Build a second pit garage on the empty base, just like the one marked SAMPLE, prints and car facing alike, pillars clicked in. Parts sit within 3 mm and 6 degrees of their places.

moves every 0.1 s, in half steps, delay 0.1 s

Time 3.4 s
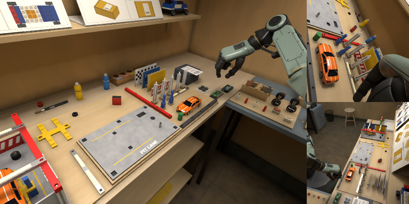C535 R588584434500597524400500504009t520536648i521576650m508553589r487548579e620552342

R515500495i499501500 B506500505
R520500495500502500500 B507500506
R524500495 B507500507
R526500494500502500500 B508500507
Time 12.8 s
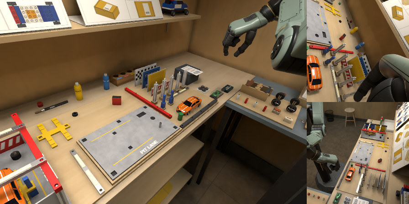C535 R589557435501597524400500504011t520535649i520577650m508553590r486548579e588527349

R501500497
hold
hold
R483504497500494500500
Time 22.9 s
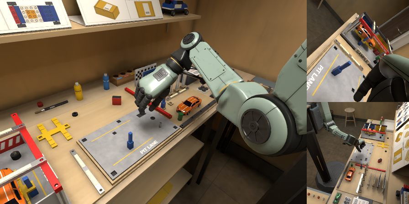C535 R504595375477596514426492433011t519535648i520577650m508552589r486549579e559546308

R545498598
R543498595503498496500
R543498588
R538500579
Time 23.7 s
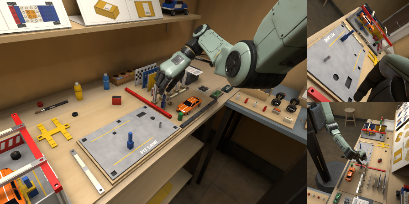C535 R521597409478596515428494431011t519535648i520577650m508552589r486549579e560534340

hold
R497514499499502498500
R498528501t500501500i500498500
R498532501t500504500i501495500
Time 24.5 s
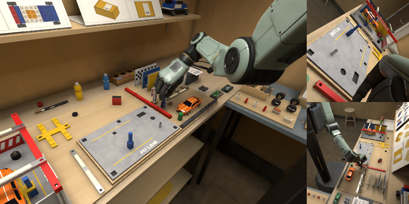C535 R521604410479597515427495432004t520539648i521571650m508552589r486549579e559533342

Rt500504500i500495500
Rt500504500i500494500
R500498500t500503499i500496498
R500488500t501507497i502492496m500500497r500500498
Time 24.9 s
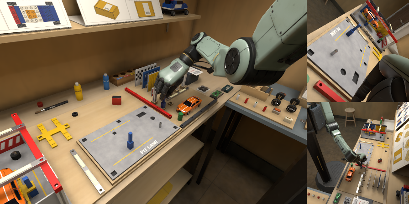C535 R521604410479597515427495432000t519541649i522567651m508552589r486549579e559534341

R500480500t501512496i502488495m500499496r500500496
R500484500
Rm500500496r500500497
Rm500500496r500500497
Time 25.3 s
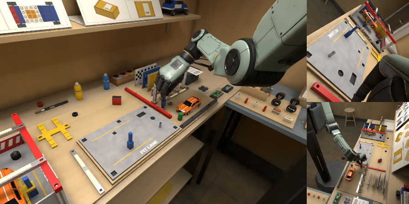C535 R521601410479597515427495432000t519542648i522566650m508552586r486549576e559534341

Rm500500496r500500497
R497496499m500500496r500501497
R495484494500504500500m500500496r500501497
R489472487500512500500
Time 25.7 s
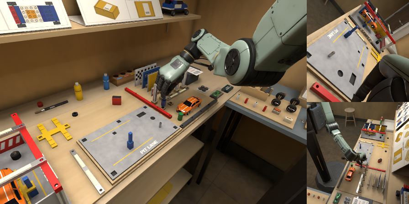C535 R520600410479597515427495432000t519542648i522566650m508552581r486549572e559534341

R481470478500520500500t502512497m500501497r500501497
R472478469500528500500
R465486464501532502500
R464492462501534502500m500501498r500501498
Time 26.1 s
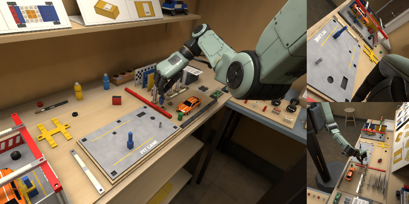C535 R517595406482597518418495443000t519543648i522566650m508553577r486551569e559539331

R464496462501536502500
R462500463501536502500
R465502464499534503500
R465502464499534503500
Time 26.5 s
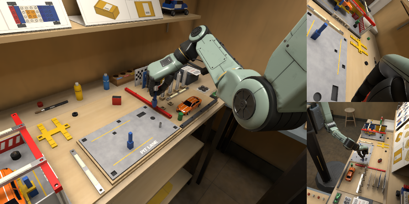C535 R509594397487597523406495467000t519543648i522566650m508554575r486551567e559544315

R464502462501536502500
R464500462503536501500
R465500464501534502500
R465502464501534502500
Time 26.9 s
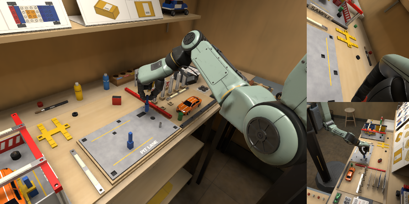C535 R501594389494597525400495494000t519543648i522566650m508554575r486552567e561547300

R465502464501536502500
R464502462501534502500
R462502463500534500500
R463502465502534499500
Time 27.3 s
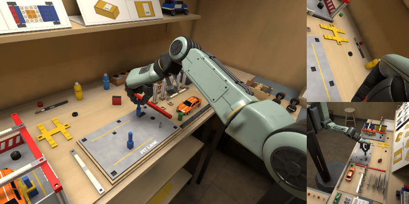C535 R493594381500597526402494521000t519543648i522566650m508554575r486552567e564548289

R463500465503534501500
R465502464501536502500
R465500464501534502500
R465500464501534502500
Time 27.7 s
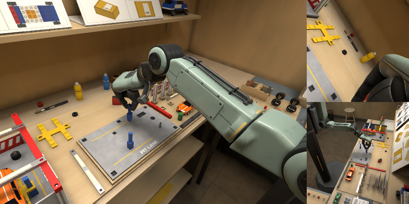C535 R486595374508596526412495546000t519543648i522566650m508554575r486552567e568547286

R466502466501534502500
R465504468501534502500
R468504471498530501500
R473506475498524501500
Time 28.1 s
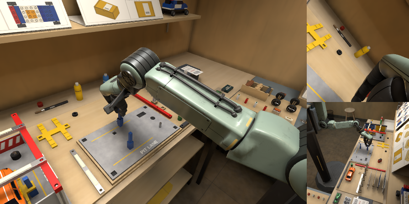C535 R478595366513596524427493568000t519543648i522566650m508554575r486552567e567548288

R483514484500516500500
R495520494
R499514498
R500506500
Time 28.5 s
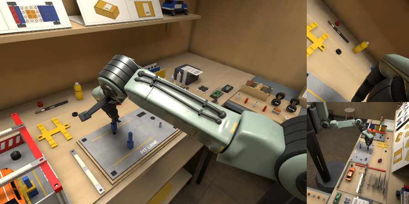C535 R474598362516596522436493576000t519543648i522566650m508554575r486552567e564548290

hold
hold
hold
R502502499499502498500
R502506499499506498500
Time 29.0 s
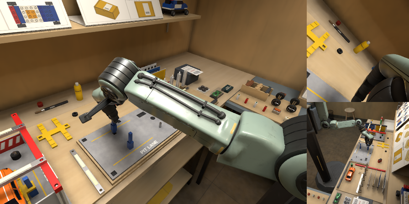C535 R474599362516596522436493576000t519543648i522566650m508554575r486552567e564548290

R500508500
R500510500
R500510500
R500508500
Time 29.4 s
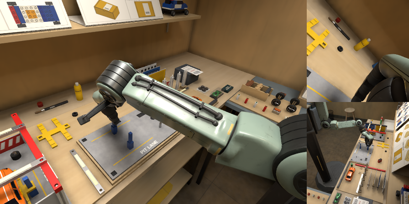C535 R475601362518596521438494578000t519543648i522566650m508554575r486552567e564548290

R500508500
R500508500
R500506500
hold
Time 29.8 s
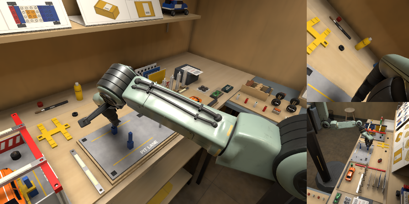C535 R474602362517596521438494578000t519543648i522566650m508554575r486552567e564548290

hold
Rt501506498i501493498
R500500500t500501500i500499500
Rt500499500i500501500
hold
Rt500499500i500501500
Rt500499500i500501500
Rt500495500i499504500
Rt501492500i499510499m500499506r500498505
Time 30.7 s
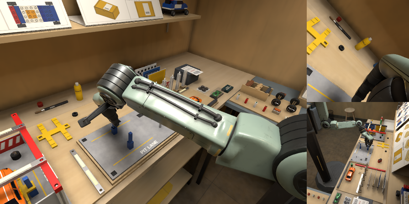C535 R474602362517596521438494578002t519540649i522569651m508554575r486552567e564548290

Rt501494500i499508499m500499505r500499506
Rt500498500m500499509r500500508
Rt500501500r500499507
R499488498m499501505
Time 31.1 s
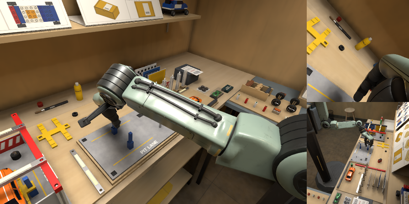C535 R475602362517596521438494578011t519534649i521577650m508552583r486550574e564548290

R499470498m499500503r500498504
R500462500m500500503
R500464500
R501474502m500500502
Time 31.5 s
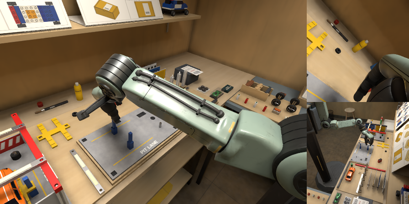C535 R474596362517596521438494578011t519535649i521577650m508552587r486548579e564548290

Rm500500502
R500498500
hold
hold
Rt500498500i499503501
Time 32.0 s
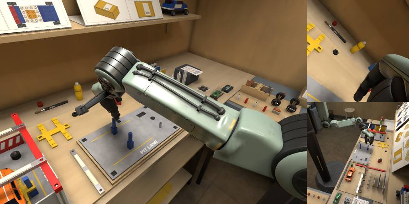C535 R475594362517596521438494578011t519535649i521577650m508552590r486548579e563548290

Rt500487502i499516503
Rt500470502i499531502
Rt500463500i499535499
Rt500466497i500531496
Rt500478496
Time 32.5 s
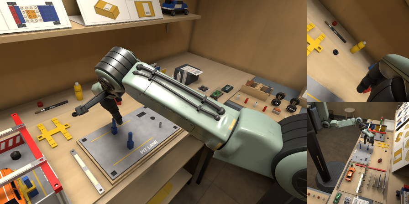C535 R475594362517596521438494578052t519509651i519607652m508553590r486548579e563548290

hold
hold
Ri500501500
hold
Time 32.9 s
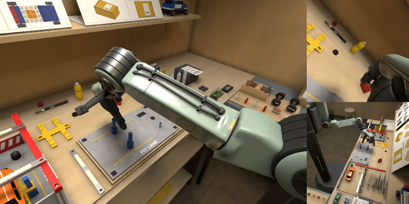C535 R475594362517596521438494578082t519488647i520624649m508553590r486548579e563548290

Rt500507502i500499501
R493500499498500501500t500511502i500495502
R484500499496498502500t500513501i500492501
R474504501497498504500t500512500i500490501
R467508500495498504500t500510500i500490500
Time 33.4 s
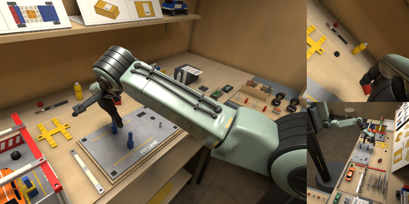C535 R472594362516597520437495578067t519499649i520617650m508553590r486548579e562548291

R460512499494496505500t500510500i500490500
R455516499493496508500t501509497i500490500
R451520499493496508500t501510490i500490496
R446520499491494509500t502511483i500490490
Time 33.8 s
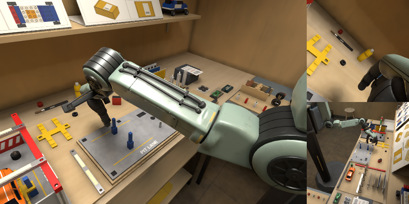C535 R463597362512598516436496576047t520512647i520604650m508553590r486548579e557547294

R446520499491494509500t501508484i501490485
R446520499491496509500t501506489i502491484
R446522499491496509500t501506495i502491490
R446522499493494508500t501506499i501496496
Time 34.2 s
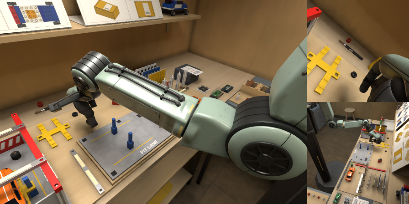C535 R450602361506599509433497574029t522523629i522590632m508553590r486548579e549546298

R446520499491494509500t500503500i500496500
R446520499491496509500i501496500
R447520501490496507500
R446522499490496507500t500502500i500498500
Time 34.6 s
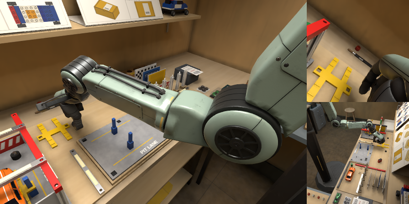C535 R440606361501600503430498572023t522527629i522585631m508553590r486548579e540544302

R446520499491496509500t500501499i500498499
R449520500493496508500t500503499i500496499m500500498r500500498
R453520500493496508500t500501500i500501500m499500500r500500501
R455520499493496508500i500501500r500500501
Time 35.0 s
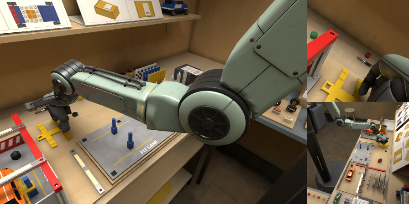C535 R428611361496600496428500570019t522529628i523582630m508553589r486548579e531541307

R464518499494496505500m500500501r500500501
R473516500495498504500
R484516499497498504500
R493514499
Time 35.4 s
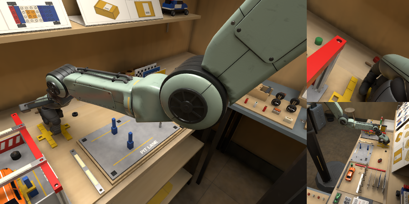C535 R419616360492599491426500568019t522529629i523583630m508552589r486548580e523537311

R500508500
hold
hold
hold
R500510500
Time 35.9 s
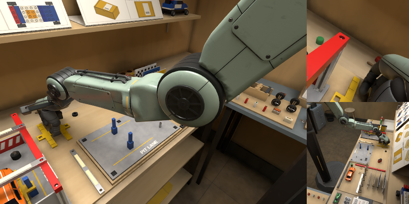C535 R418617360492599491426500567019t522529629i523583630m508553589r486548580e522536311

R500520500t500502500i500499501
R500524500500502500500t500505500i500496501
R500520500i500495500
R500512500i500495500
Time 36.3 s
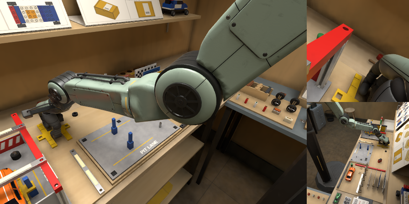C535 R418621360492599491426500568017t522531629i523581631m508552589r486548580e521535312

Ri501495500
Rt500502500i500495500
Rt500502500i500495500
Rt500503500i500495500
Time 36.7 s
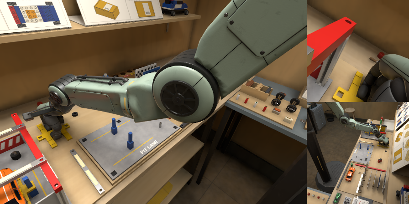C535 R418622360492599491427500568011t522534629i524576631m508552589r486548580e520535312

Rt500499500i500499500
Rt501502498i501497498m500500499r500500499
R501500497t501503498m500500497r500501497
R499492498t501504498i501496498m500500496r500500497
R500484500i500495498m500500496r500500496
